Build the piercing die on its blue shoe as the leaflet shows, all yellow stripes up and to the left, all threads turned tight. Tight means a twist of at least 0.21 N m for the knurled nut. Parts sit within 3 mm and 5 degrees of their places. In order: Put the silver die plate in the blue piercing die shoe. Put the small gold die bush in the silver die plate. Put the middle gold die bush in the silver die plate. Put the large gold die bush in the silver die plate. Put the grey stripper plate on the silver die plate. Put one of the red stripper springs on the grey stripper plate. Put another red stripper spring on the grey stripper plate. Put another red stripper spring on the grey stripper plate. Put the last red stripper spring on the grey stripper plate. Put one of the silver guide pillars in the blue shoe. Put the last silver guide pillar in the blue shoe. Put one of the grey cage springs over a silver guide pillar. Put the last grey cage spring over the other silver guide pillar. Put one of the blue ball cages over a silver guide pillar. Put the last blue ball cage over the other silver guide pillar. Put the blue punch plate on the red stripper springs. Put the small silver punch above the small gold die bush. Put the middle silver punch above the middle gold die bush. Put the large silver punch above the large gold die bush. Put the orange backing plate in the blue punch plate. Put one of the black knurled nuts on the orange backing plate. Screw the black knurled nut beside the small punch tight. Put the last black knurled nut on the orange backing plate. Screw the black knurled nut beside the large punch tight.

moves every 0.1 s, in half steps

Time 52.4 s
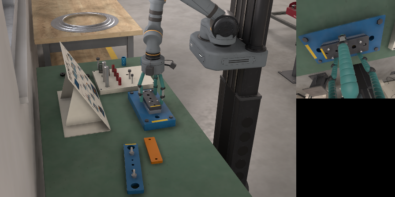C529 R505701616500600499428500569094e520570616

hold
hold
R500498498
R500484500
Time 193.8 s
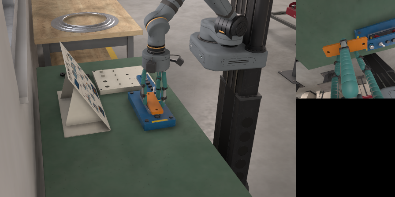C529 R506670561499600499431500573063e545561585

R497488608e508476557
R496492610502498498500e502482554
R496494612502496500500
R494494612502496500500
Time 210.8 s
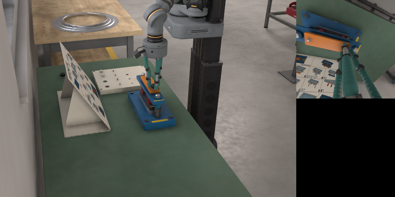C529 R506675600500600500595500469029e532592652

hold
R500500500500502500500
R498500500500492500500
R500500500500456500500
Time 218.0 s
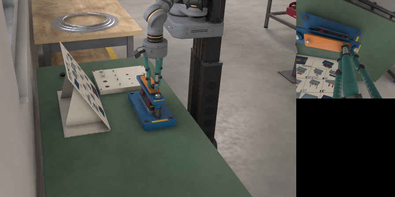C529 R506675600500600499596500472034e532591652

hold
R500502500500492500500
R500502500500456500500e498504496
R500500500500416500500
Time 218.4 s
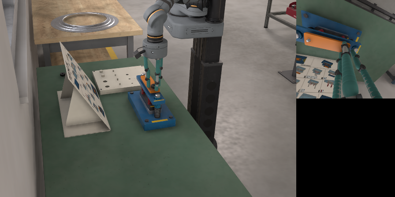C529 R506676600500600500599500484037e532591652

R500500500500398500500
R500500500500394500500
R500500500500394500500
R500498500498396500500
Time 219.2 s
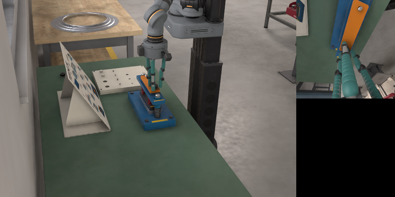C529 R506676600500600500514500599037e529585651

R500498500498396498500
R500500500500396500500
R500500500500396500500
R500500500500396500500
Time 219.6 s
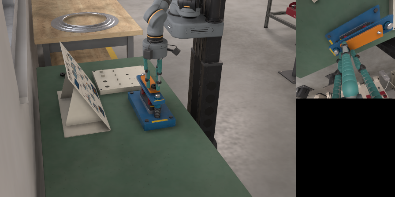C529 R506676600500600500439500579037e528582651

R500500500500396500500e496496500
R500500500500394500500
R500500500500394498500
R500500500500396498500
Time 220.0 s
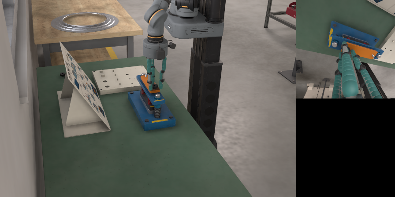C529 R506676600500600500401500511037e526581651

R498500502500396500500
R500500502498396500500
R502500500500396500500
R500500500500396500500
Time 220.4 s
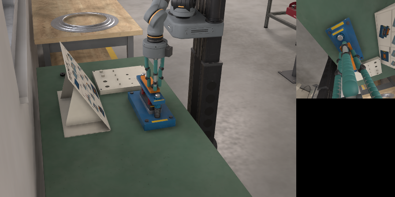C529 R506676600500600500422499437037e524579651

R500500500500396498500e496500500
R498500500500396498500
R502500500500396500500
R500500502500396500500
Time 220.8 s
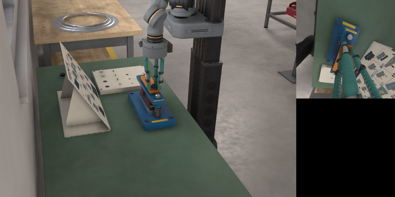C529 R506676600500600500491500400037e523579651

R498500500500396500500
R498500500498402500500
R500500500498438500500
hold
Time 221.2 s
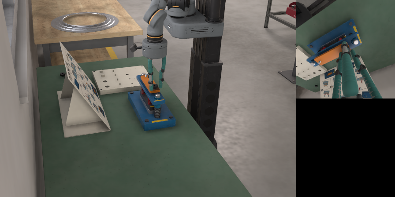C529 R506676600500600499554500416037e521578652

hold
hold
R500500500500500500489
hold
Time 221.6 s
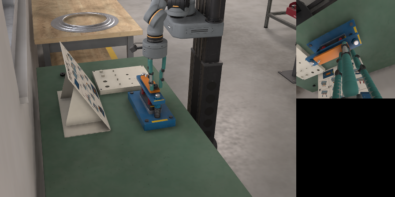C529 R506676600500600499555500416035e521578652

hold
hold
hold
hold
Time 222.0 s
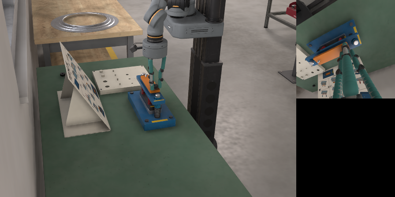C529 R506676600500600499555499416029e521578652

R500500500502524500495
R500500500502568500500
R500500500500596500500
R500500500500602500500
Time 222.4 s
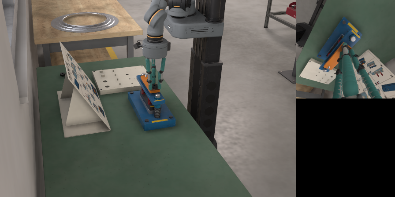C529 R506676600500600500505500400029e521578652

R500500500500604500500e512504499
R500500500500606500500
R500500500500606500500
R500500500500604500500
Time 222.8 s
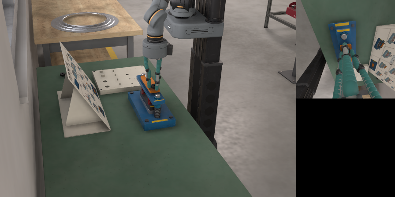C529 R506676600500600499432500427029e523579651

R500500500500604500500
R500500500500604500500
R500500500500604500500e512508499
R500500500500604498500
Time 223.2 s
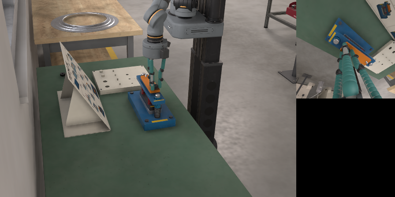C529 R506676600500600499400500497029e525580651

R500500500500606500500
R500500500502606500500
R500500500500604500500
R500500500500604500500e512514501
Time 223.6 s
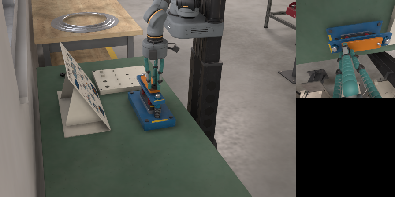C529 R506676600500600500428500570029e527582651

R500500500500604500500
R502500500500604500500
R500500500500604500500
R500500500502606500500
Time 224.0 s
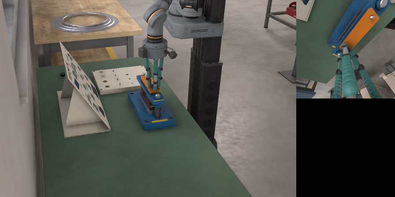C529 R506676600500600500500500600029e529584651

R500500500502606500500
R500500500500604500500
R500500500500604500500e510520503
R502500500500604500500
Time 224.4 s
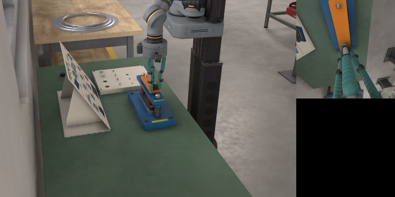C529 R506676600500600500572500570029e530587651

R502500500500604500500
R500500500502604500500
R500500500502606500500
R500500500500606500500
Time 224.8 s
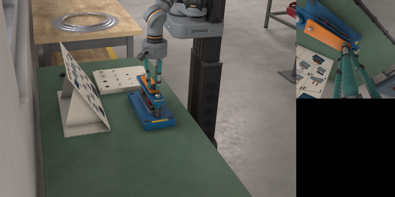C529 R506676600500600500600500497029e531590652

R502500500500580500510
R502500500500538500508
hold
hold
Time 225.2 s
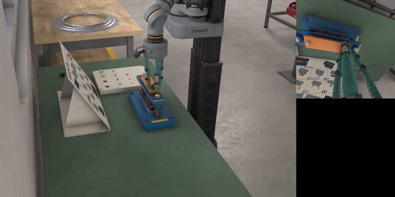C529 R506676600500600499596500471039e532591652

R498502500500476500500
R498500500500434500500
R500500500500404500500e498492500
R500500500500396500500
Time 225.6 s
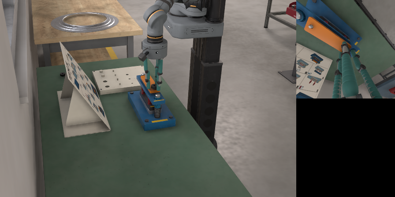C529 R506676600500600500597500523037e531590652

R500500500500396500500
R500500500500394500500
R500500500500394500500
R498498500498396500500
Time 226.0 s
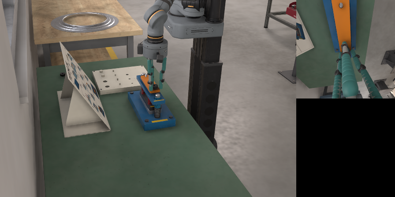C529 R506676600500600500551500586037e530587651

R500498500498396498500
R500500500500396498500e494496500
R498500500500396500500
R502500500500396500500
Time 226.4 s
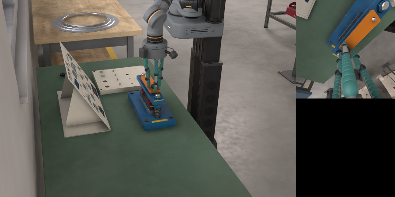C529 R506676600500600500475500597037e529585651

R502500500500396500500
R498500500500396500500
R498500500500396498500
R500500500500396498500
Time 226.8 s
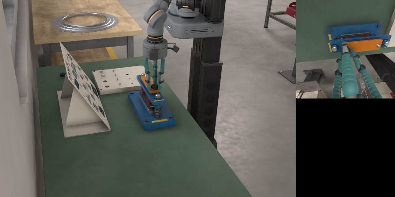C529 R506676600500600500413500549037e527582651

R500500500498394500500
R502500500498394500500e496494500
R500500502500396498500
R500500500500396500500
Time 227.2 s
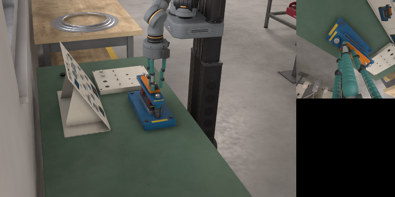C529 R506676600500600500404500472037e525580651

R498500500500396500500
R500500500500396500500
R500500502500396500500
R500500502500396500500
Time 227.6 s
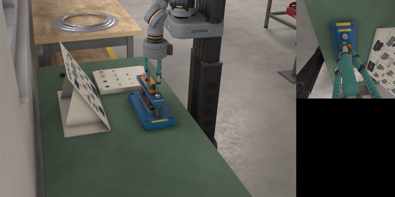C529 R506676600500600500453500412037e523579651

R500500500500396500500
R500500500500396498500e496500500
R500500500500396498500
R502500498500394500500
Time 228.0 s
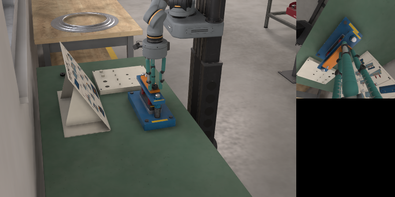C529 R506676600500600500520500402037e522578651

R500500500500418500500
R498500500500462500500
hold
R502500500
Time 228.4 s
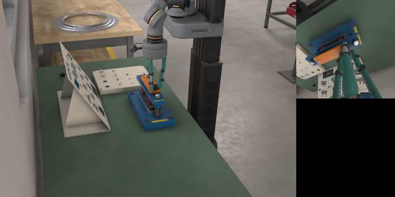C529 R506676600500600500555500416037e521579651

hold
R500500500500500500489
hold
R500500500
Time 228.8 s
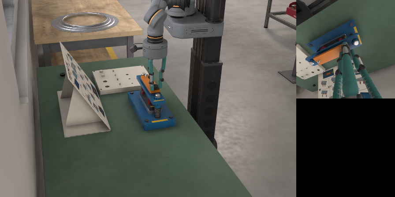C529 R506676600500600500555500417030e521579651

hold
hold
R500500502500502500494
R500500502500524500500
